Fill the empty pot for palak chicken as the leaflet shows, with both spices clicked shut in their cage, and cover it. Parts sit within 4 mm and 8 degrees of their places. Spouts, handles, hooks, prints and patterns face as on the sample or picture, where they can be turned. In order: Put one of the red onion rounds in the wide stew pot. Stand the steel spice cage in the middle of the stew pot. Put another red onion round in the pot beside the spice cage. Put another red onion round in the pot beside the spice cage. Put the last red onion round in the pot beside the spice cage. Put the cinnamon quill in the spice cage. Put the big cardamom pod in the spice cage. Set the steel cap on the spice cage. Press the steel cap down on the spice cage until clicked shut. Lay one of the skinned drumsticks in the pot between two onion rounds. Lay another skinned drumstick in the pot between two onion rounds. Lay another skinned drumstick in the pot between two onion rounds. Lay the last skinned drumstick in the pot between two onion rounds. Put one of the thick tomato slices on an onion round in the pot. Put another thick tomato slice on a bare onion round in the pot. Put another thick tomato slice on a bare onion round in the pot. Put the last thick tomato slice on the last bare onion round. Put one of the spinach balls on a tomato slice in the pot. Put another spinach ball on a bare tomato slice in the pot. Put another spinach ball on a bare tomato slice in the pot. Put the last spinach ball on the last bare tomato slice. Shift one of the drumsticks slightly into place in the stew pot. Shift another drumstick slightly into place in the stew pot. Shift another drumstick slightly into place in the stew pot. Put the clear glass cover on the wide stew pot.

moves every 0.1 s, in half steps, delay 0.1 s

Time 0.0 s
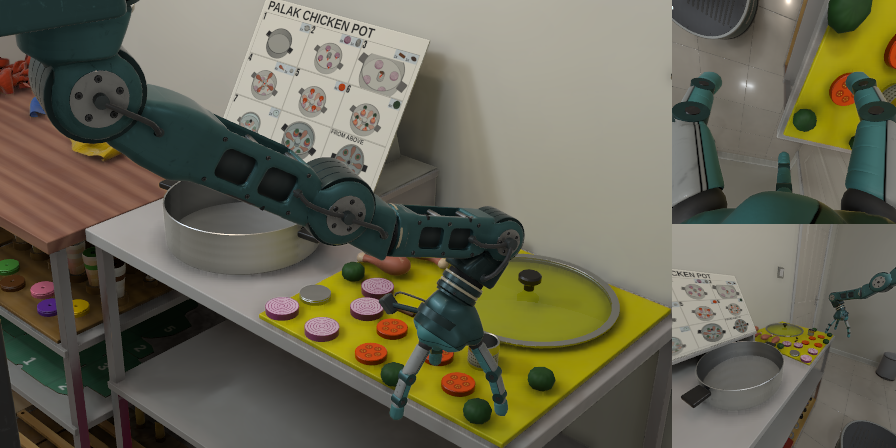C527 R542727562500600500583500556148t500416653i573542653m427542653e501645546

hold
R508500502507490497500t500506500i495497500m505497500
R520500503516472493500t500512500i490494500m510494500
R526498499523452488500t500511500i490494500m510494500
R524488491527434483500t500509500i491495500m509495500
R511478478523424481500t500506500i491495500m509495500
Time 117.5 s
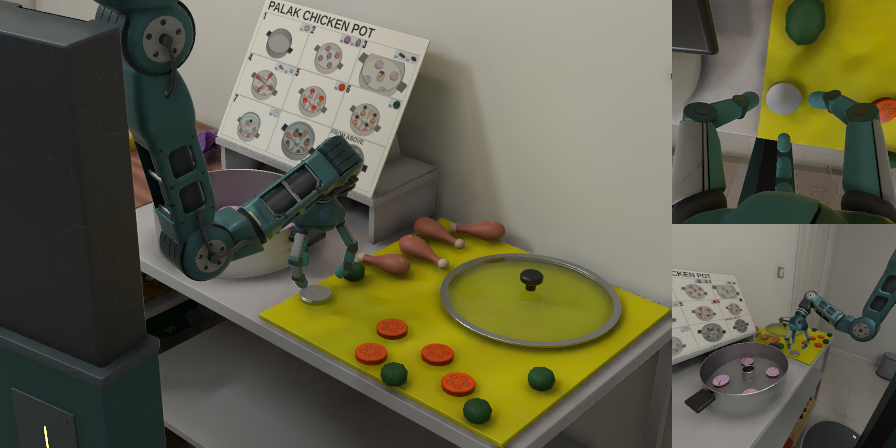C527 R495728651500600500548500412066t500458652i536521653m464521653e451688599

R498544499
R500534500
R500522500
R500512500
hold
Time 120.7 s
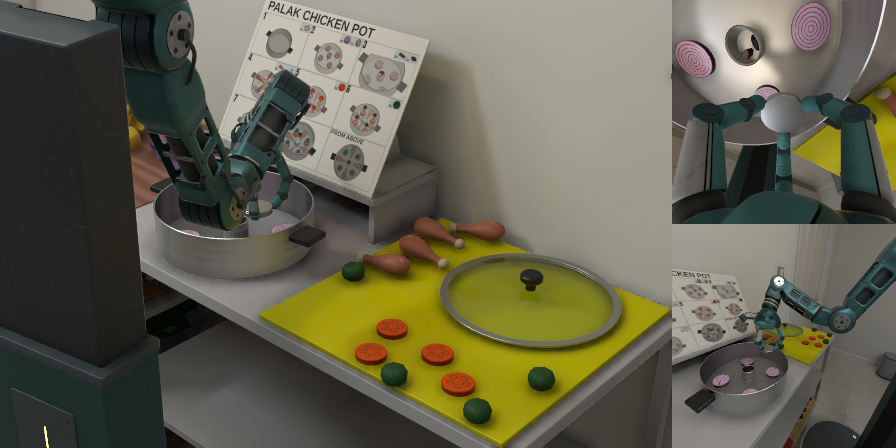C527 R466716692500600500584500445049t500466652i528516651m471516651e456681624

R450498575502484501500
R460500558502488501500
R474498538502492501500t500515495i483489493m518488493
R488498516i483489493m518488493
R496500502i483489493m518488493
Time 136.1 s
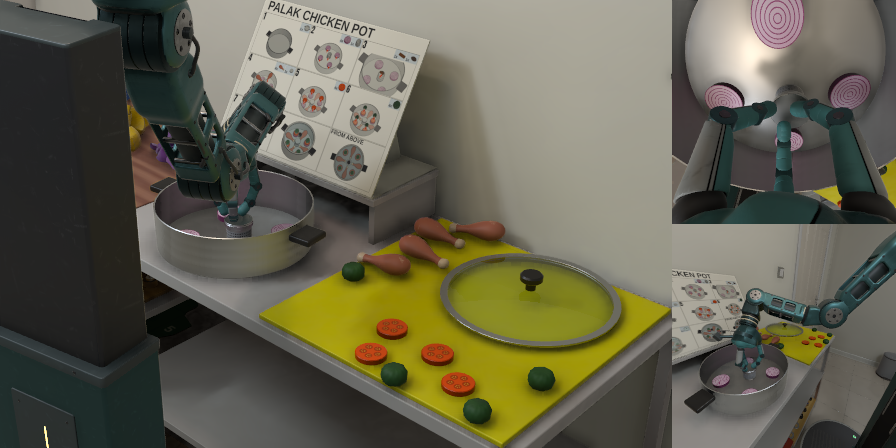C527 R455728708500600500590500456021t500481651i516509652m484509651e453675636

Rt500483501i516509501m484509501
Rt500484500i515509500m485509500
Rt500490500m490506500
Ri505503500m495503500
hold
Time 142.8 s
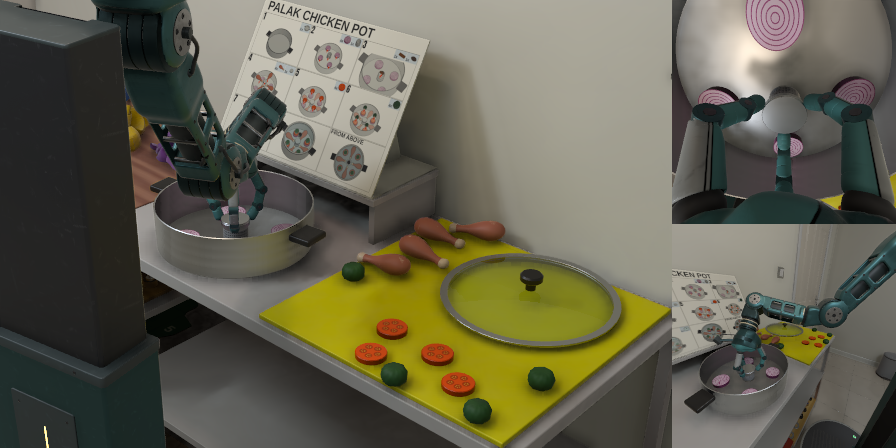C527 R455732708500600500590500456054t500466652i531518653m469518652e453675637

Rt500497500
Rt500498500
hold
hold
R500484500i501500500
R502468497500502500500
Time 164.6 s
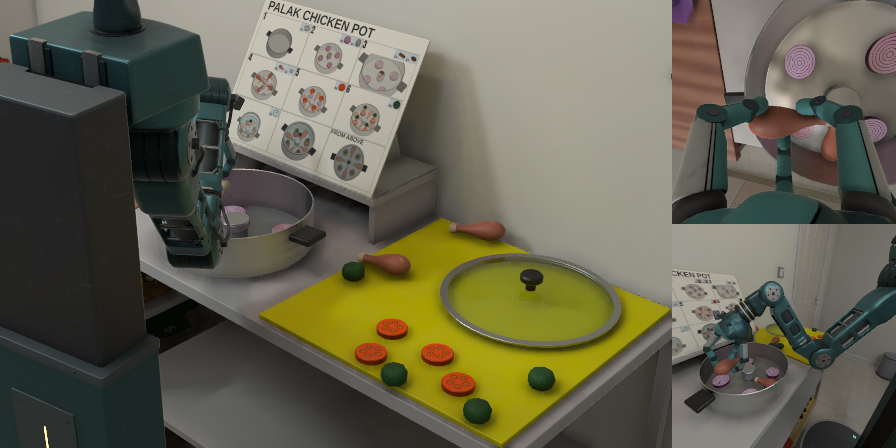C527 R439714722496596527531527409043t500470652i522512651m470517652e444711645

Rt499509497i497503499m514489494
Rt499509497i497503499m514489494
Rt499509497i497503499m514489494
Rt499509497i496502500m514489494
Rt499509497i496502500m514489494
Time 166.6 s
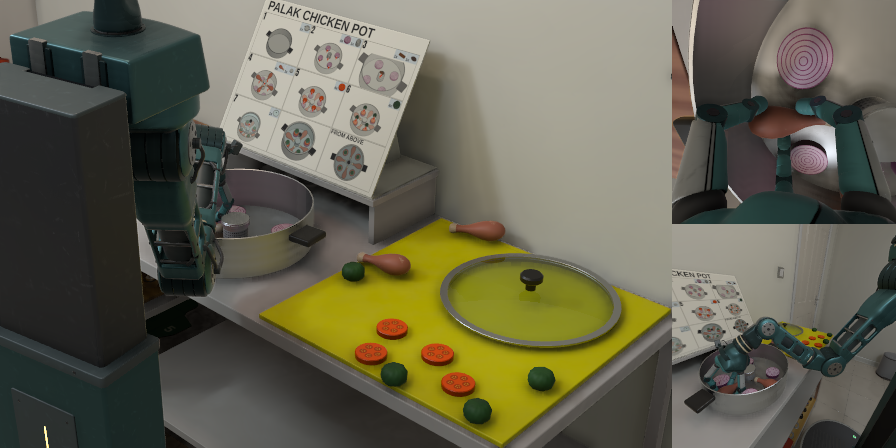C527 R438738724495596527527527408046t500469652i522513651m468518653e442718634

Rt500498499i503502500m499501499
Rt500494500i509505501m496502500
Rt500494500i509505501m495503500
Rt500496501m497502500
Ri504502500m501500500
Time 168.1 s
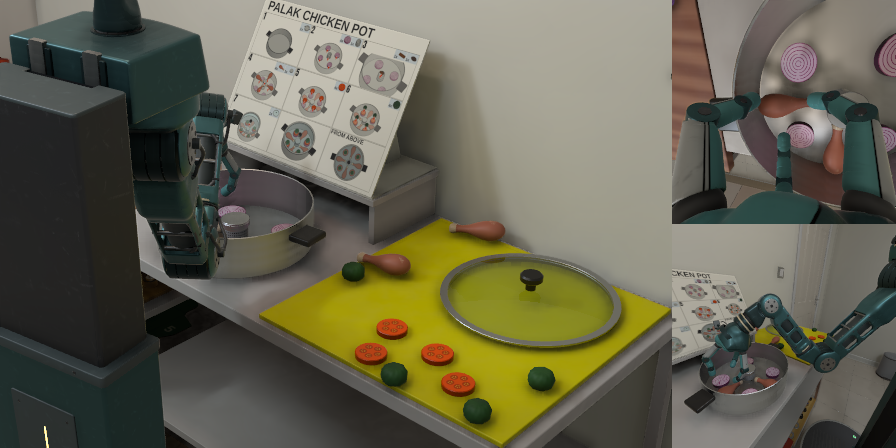C527 R441720721499596526533525409064t500459653i535520652m465520652e444714641

R585482437495506492500
R587496434497512493500
R587500434497518493500
R587500434496522495500
R586500435496526495500
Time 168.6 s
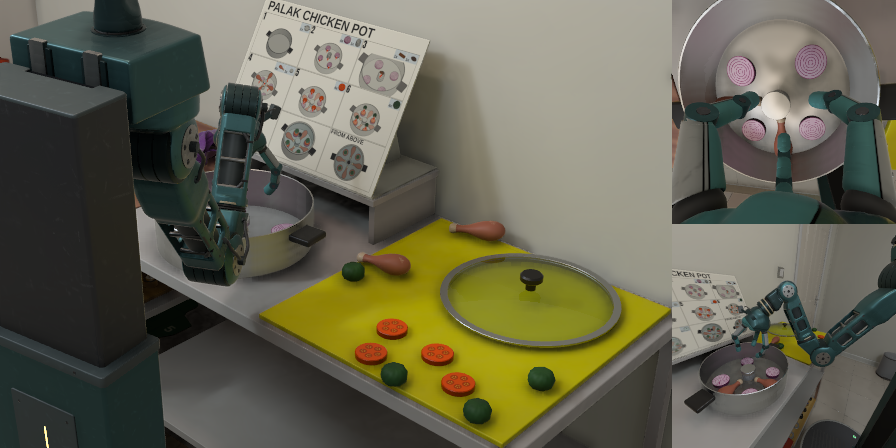C527 R464714704508597523528520406066t500459653i536521652m465520652e453715637

R586502435499528495500
R586502435499528495500
R588500439499530495500
R592502446500530493500
R596502453501530491500
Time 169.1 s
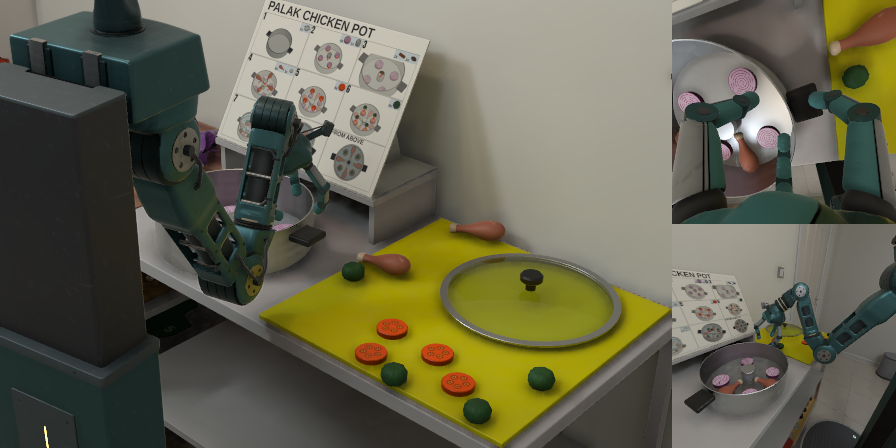C527 R488714686517597519503519402066t500459653i536521652m465520652e462718628

R600504462501528491500
R604506475501526491500
R607506485500524488500
R607506497498518487500
R606508511498512487500
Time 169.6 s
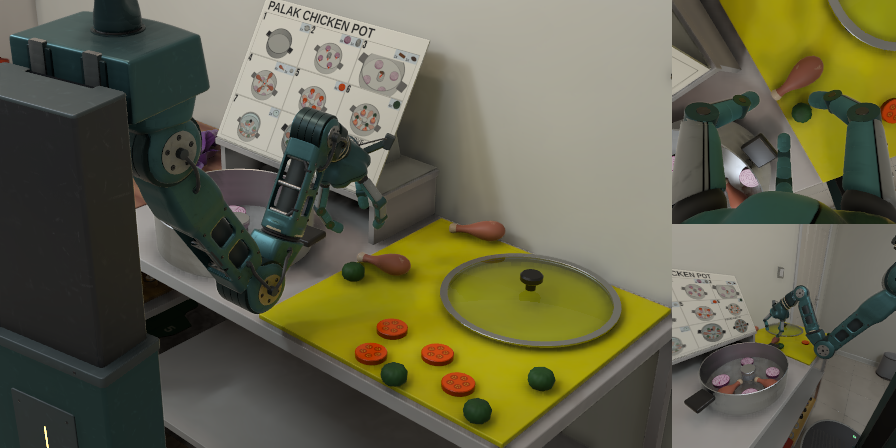C527 R517715677529595514479520404066t500459653i536521652m465520652e470718623

R605510524498508487500
R601512533498504487500
R600512544498502487500
R595510551497500489500
R592510556497498489500
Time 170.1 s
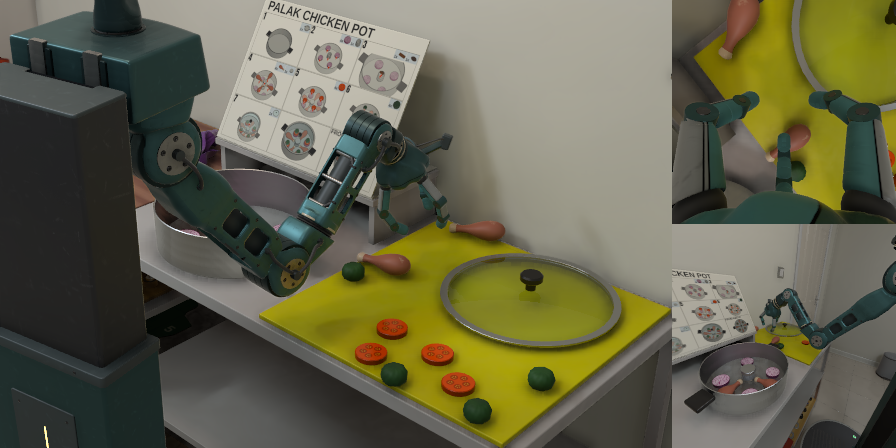C527 R546718683540591509474520406066t500459653i536521652m465520652e480710627

R590512559497498489500
R590512559498498492500
R586510559498498492500
R567506548500498493500
R543504533
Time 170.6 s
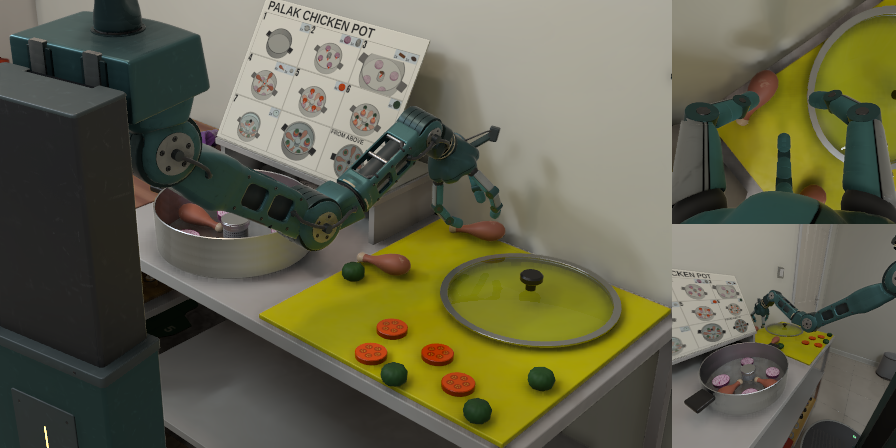C527 R572722698546589505476518405066t500459653i536521652m465520652e493693637

R520502517
hold
R499498502501500498500
hold
hold
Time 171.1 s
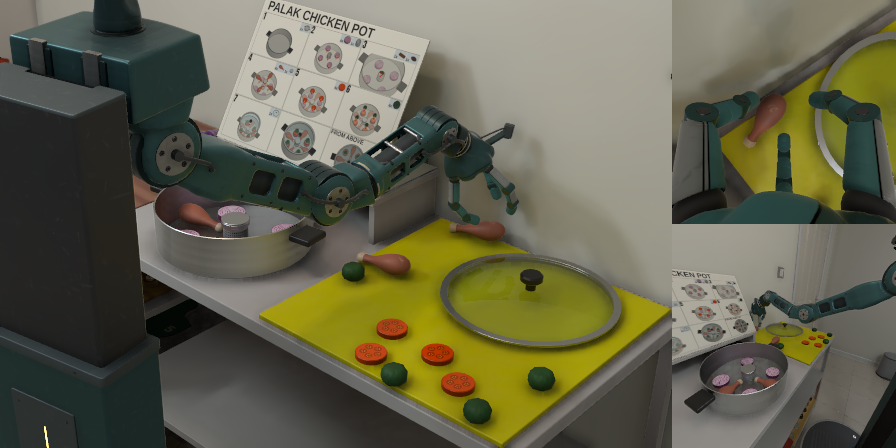C527 R578722702548588506477519405066t500459653i536521652m465520652e497686639

hold
R499518502
R496534502
R496538502
R499536502
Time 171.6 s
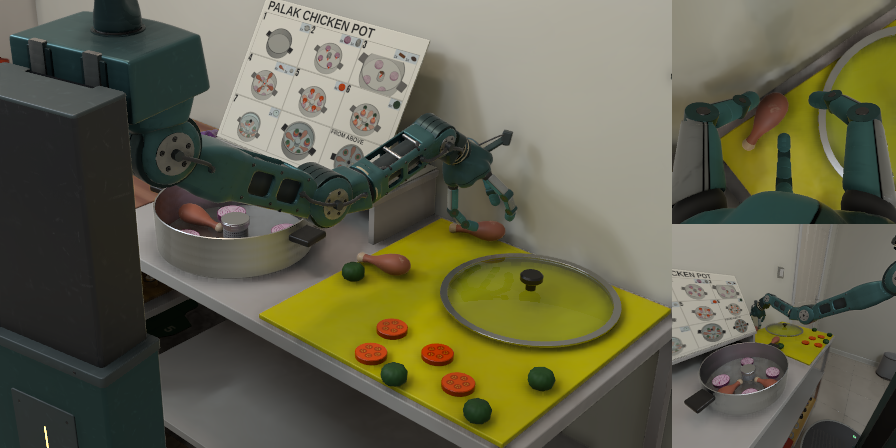C527 R577727702548588506477519405066t500459653i536521652m465520652e496687639

R500532500
R497526498
R490514489
R484504483
R482502480
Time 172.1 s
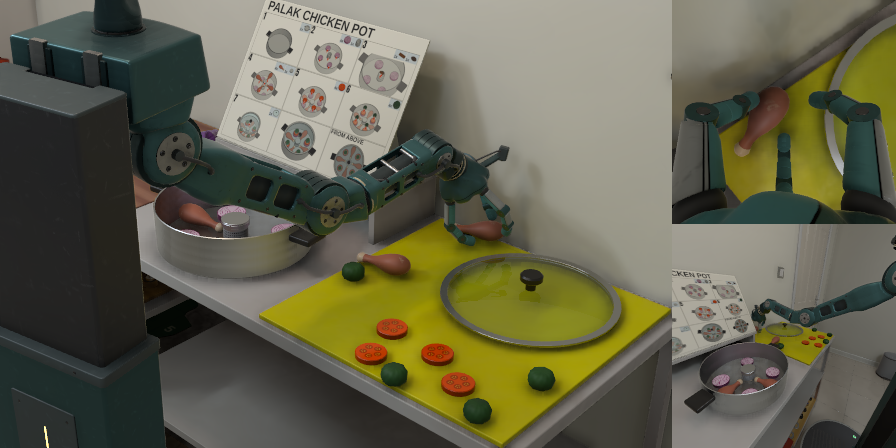C527 R576733701548587506477519405066t500458653i536521652m465520652e495690638

R480500479
R480500479
R484500481
R490500489
hold
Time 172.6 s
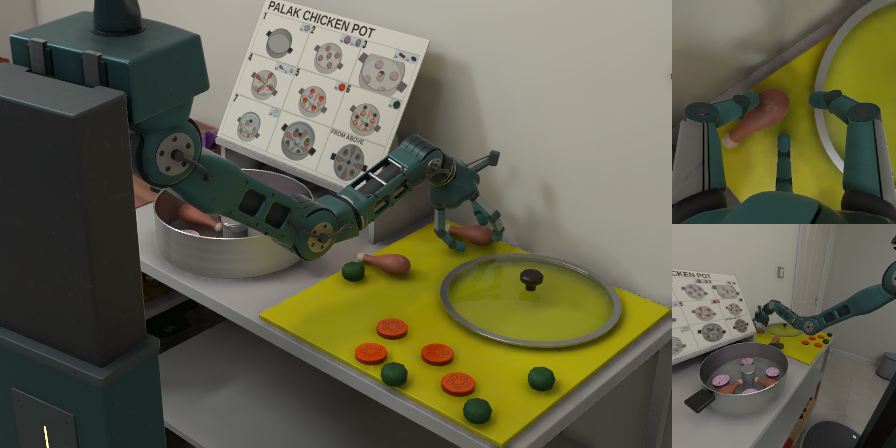C527 R571733696548587506477519405066t500458653i536521652m465520652e490699634

R500500500
R500500500
hold
hold
R500484500
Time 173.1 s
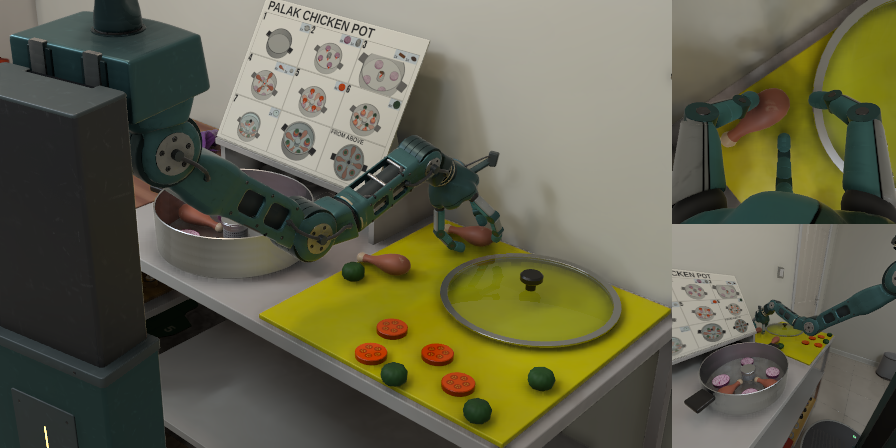C527 R571733695548587506477519405066t500458653i536521652m465520652e490699633

R500466500498496499500
R500452500490478497500
R500450500480458495500
R500460500471438494500
R499472502464424490500
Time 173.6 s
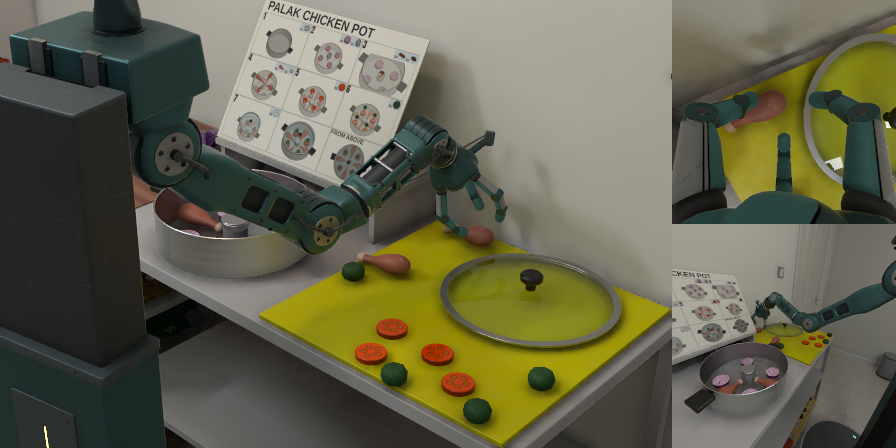C527 R571723696549587508500509400066t500458653i536521652m465520652e492696634

R499480502462418486500
R501482503461418483500
R500484500462418482500
R500488500460420481500
R499490502459420480500
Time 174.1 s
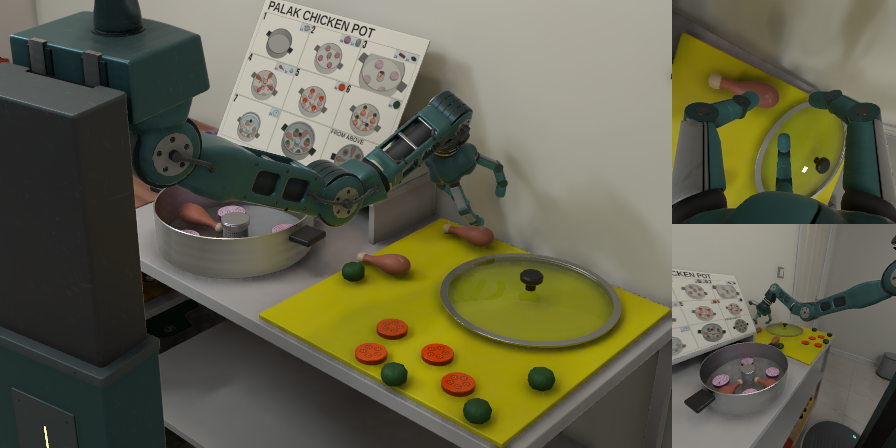C527 R571718696554583516567470432066t500458653i536521652m465520652e500685636

R500490504456420480500
R501492503454422479500
R498492503454422479500
R498494503453424481500
R499494502453424481500
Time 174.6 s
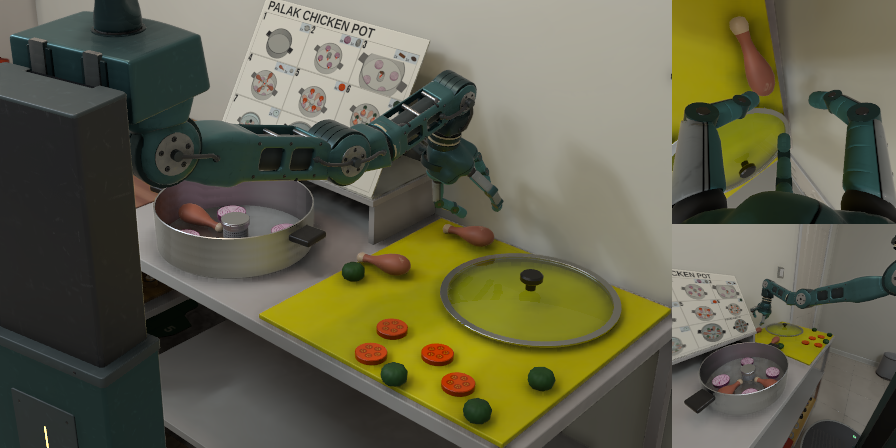C527 R571716697555580523580442511066t500458653i536521652m465520652e503670643

R498496503451422480500
R498498503451422480500
R499498506454424479500
R499500506453424481500
R499502506452422483500
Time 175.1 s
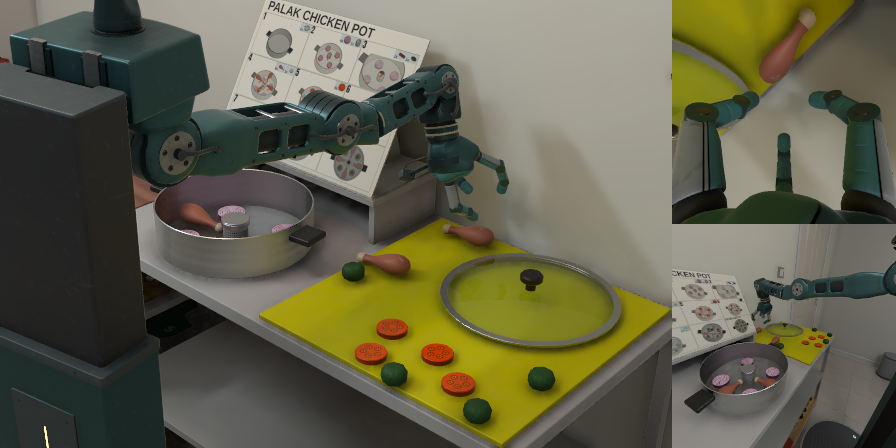C527 R570715698552581526533452582066t500458653i536521652m465520652e500660650

R499502506452422483500
R500504507454422484500
R499504509453422488500
R499506509451422492500
R498508511454420495500
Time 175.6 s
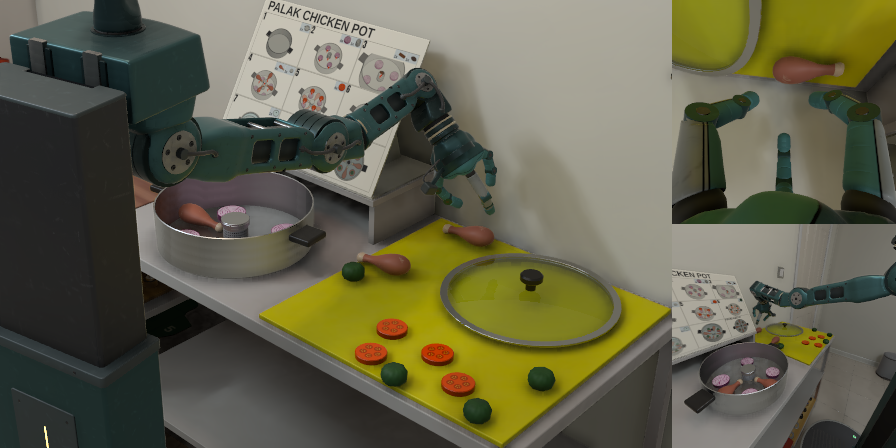C527 R570716700543587525459494591066t500458653i536521652m465520652e494669652

R497510512457420497500
R499512513460418497500
R499516513464416494500
R499516513469418493500
R497516512475434494500
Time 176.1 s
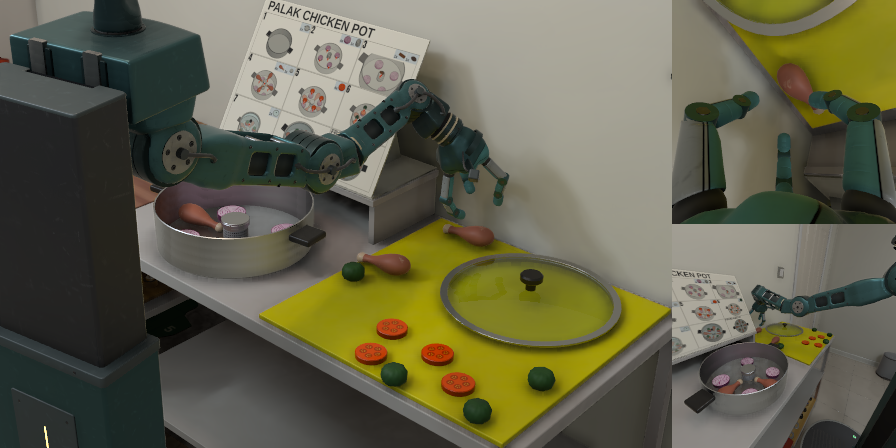C527 R569720703530594518408523532066t500458653i536521652m465520652e492677650

R498514511484452495500
R499508506492474498500
R502502501498492499500
hold
hold
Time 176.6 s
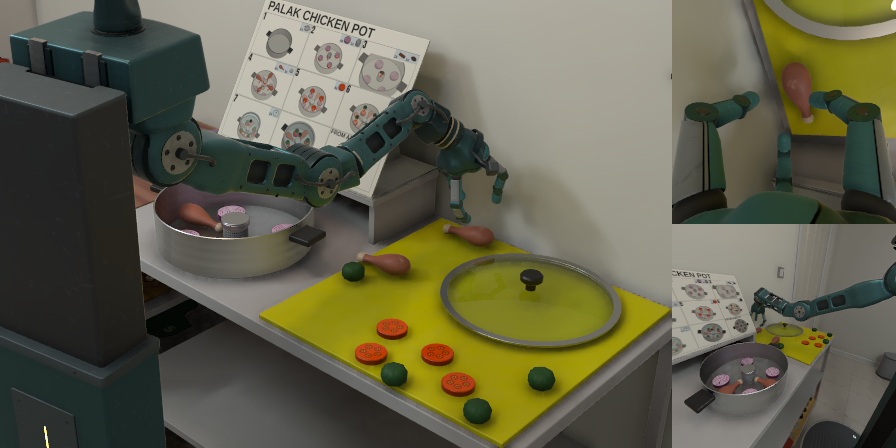C527 R569722705528595517404528500066t500458653i536521652m465520652e492682647

hold
R497522501
R499544502
R500554500
R501550498
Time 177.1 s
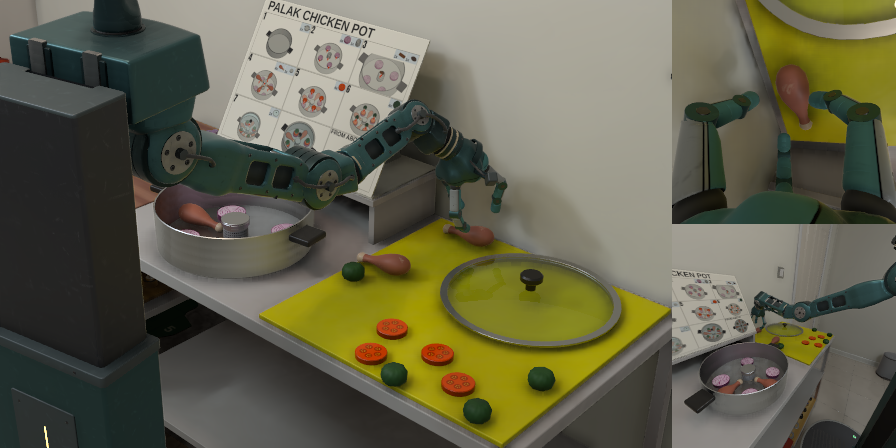C527 R569728705527595517404528500066t500458653i536521652m465520652e492683647

R501540498
R500524500
R499510502
hold
hold
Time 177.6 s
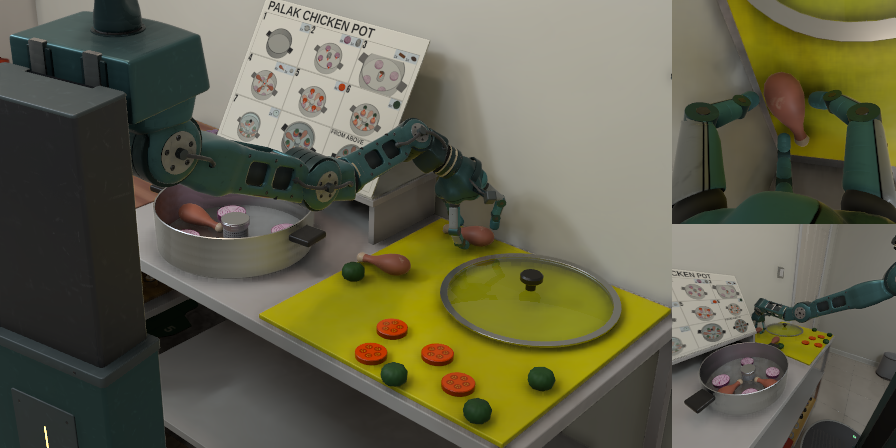C527 R569736705528595517404528500066t500458653i536521652m465520652e492683647

Rt500503500i498499501m502499500
Rt500509500i494496501m507496500
Rt500512500i490494501m510494500
Rt500512500i490494500m510494500
Rt500502499i497498499m501499499
Rt500505497i492496496m503498497
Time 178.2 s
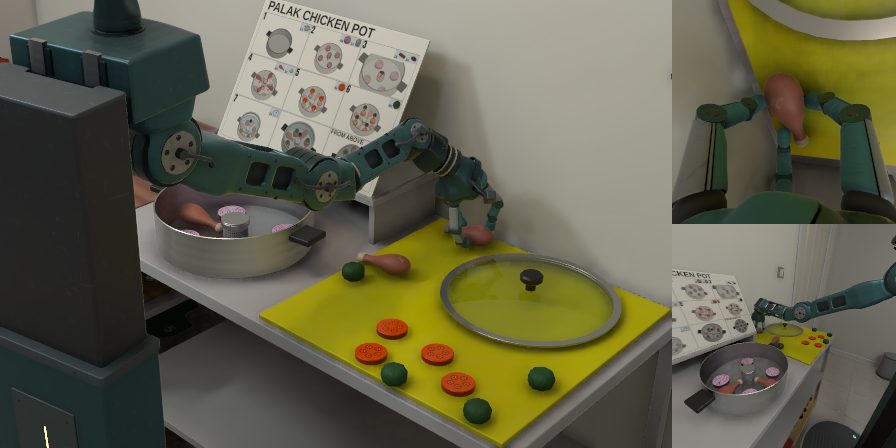C527 R569736705528595517404528500049t500467654i531518654m474515652e491683647

Rt500508496i487493494m507496496
Rt500510497i487493495m509495497
Rt500511497i486492495
Rt500511497m504498499
R501500498i486491495
R501502498i486491495
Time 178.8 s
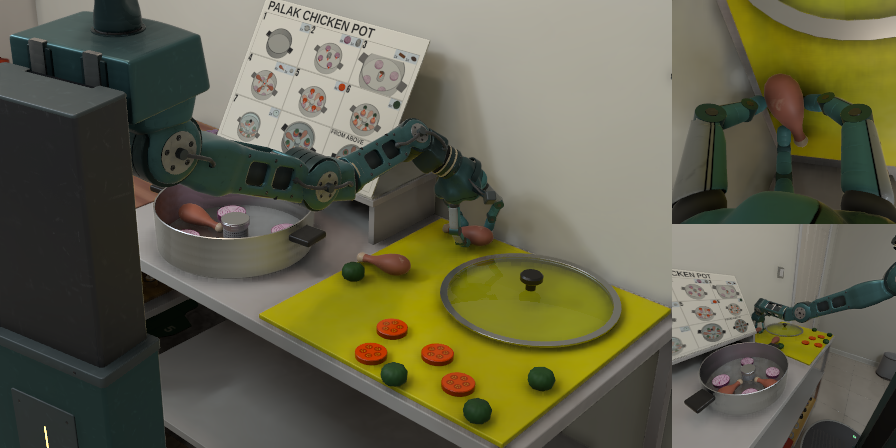C527 R569736705527595517404528500044t500468652i530517652m479512650e491683647

R500502500
R500502500
Ri486490495
Ri486490495
Ri486490495m503499500
R500500500i487490495
R500484500i487490495
R497466498500502500500i487489495m503499499
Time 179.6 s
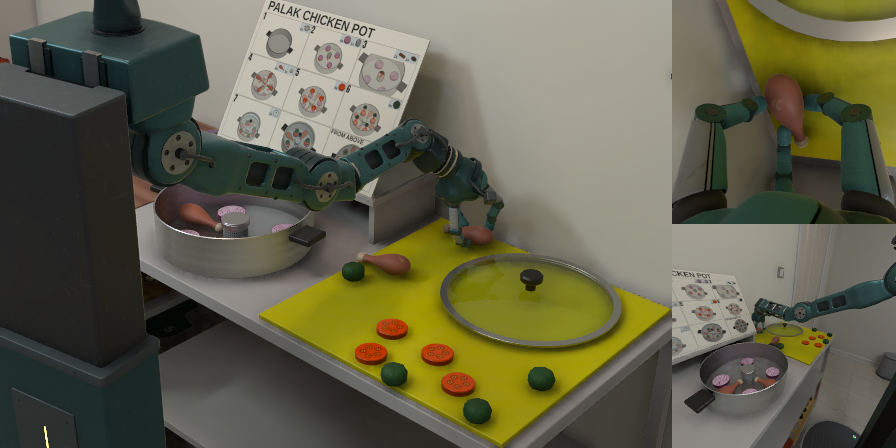C527 R569736705527595517404528500043t500468652i529517652m479512650e492683647

R482452484500504500500i487489495m503499499
R466444468502506501500i487489495m503499499
R447450452503508502500i488489495m502499499
R434462439503510502500i488489495
R422474432501510503500i488489495
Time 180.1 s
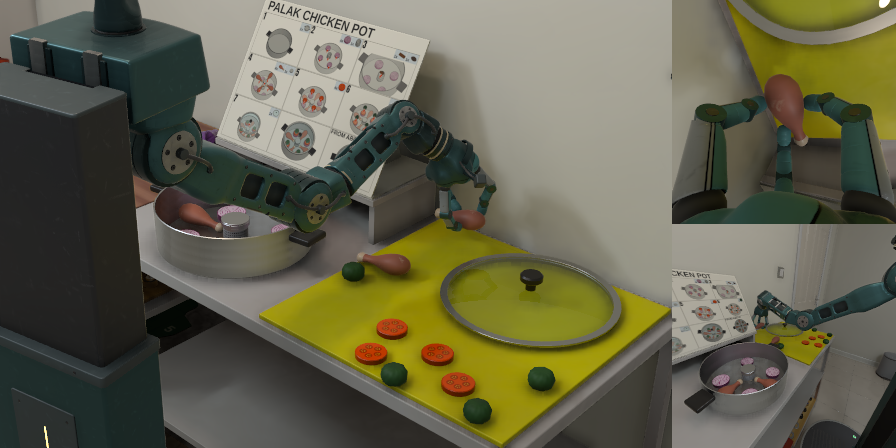C527 R562724699528594518404527505043t500469652i530517652m479512650e487694643

R418478431501510503500i488489495m502500499
R411480439503510502500i488489495
R405482445503510502500i488488495m502500500
R400482456501508503500i488488495m502500500
R397484470499506502500t501511497i488488495m502500500
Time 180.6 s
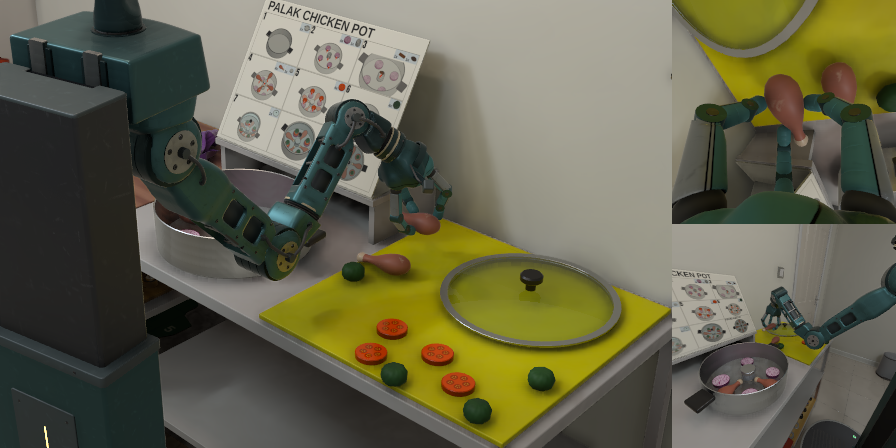C527 R539717681529594519405526515043t500469652i530517652m479512650e474710634

R393488484i488488495m502500499
R392490497499500502500i488488495m502500499
R392490512497496501500t501510496i488488495m501500499
R392492523496492500500i488488495m501501500
R394496536496488500500i488488495m501501500
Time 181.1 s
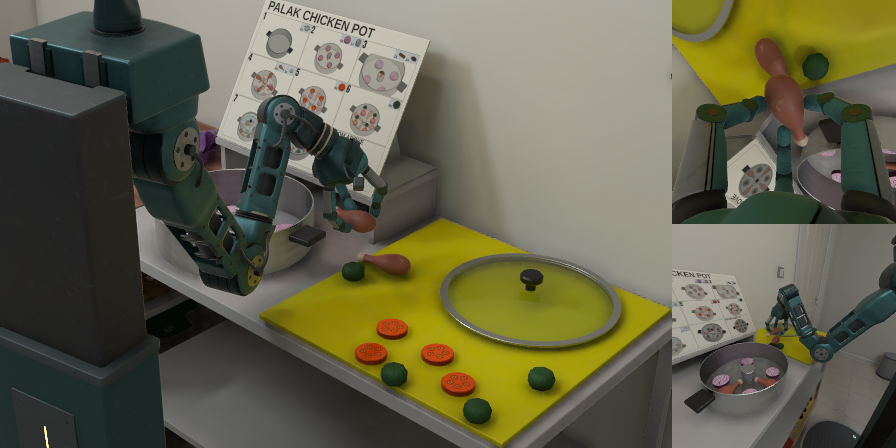C527 R510714678529594518405526516043t500469652i530517652m479512650e459716633

R399498546494484499500t501510497i488488495m501501500
R403498551495482497500t501510497i488488495m501501500
R407500553495482497500t501510497i488488495m501501500
R423500547497486498500t501510497i488488495m501501500
R445498537497490498500t501510497i488487495m501501500
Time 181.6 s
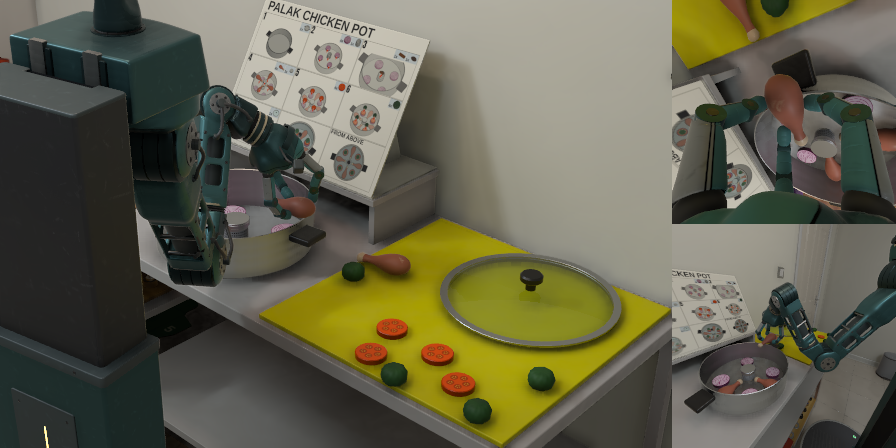C527 R482713690529594518404529501044t500469652i530517652m478512650e444715638

R469500521497492501500t501510497i488487495m501501500
R489500507t501510497i488487495m501501500
Rt501510497i489487495m501501500
Rt501510497i489487495m501501500
Ri489487495m501501500
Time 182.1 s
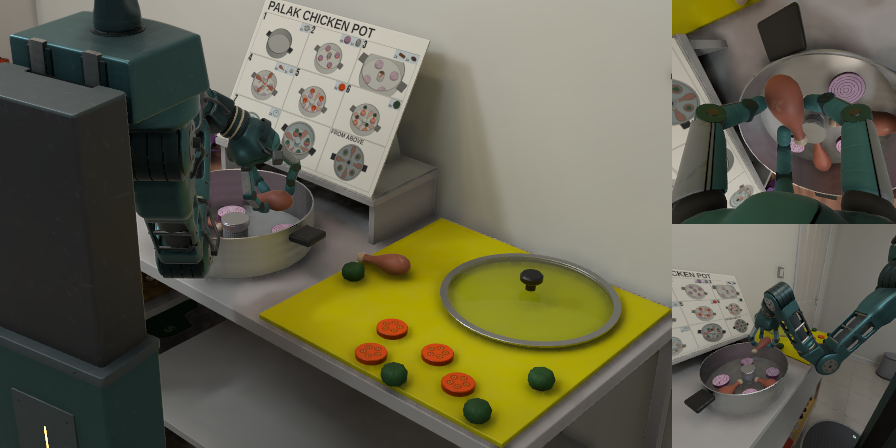C527 R474713695528594518405530495044t500469652i530517652m478512650e440714641

Ri489487495m501502500
Ri489487495m501502500
Ri489487495m501502500
Ri489487495m501502500
R500514500i489487495m501502500
R500536500502500501500i489486495m501502500
R501558498t501510497i489486495m501502500
R501576498503498502500t501510497i489487495m501502500
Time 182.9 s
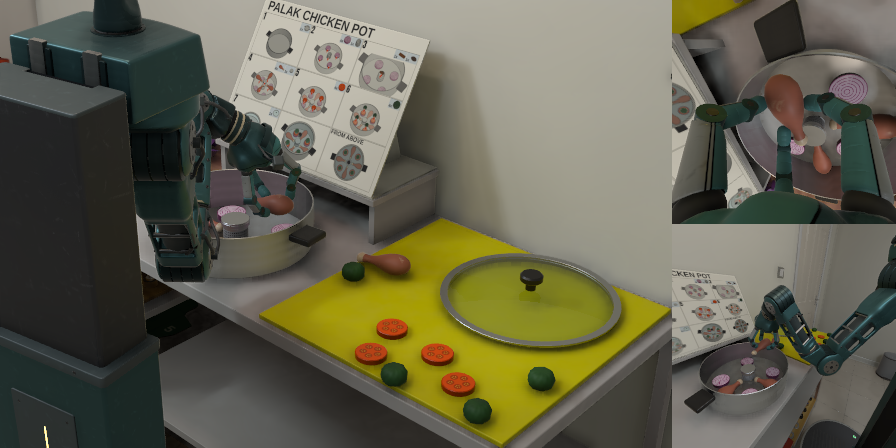C527 R474717695528594518405529495044t500469652i530517652m478513650e440715638

R501576498503498502500t501510497i489486495m501502500
R501564498t501510497i488486495m501502500
R500544500t501510497i488486495m501502500
R500528500i488489495m501502500
R500516500t500505499i495494498m501501500
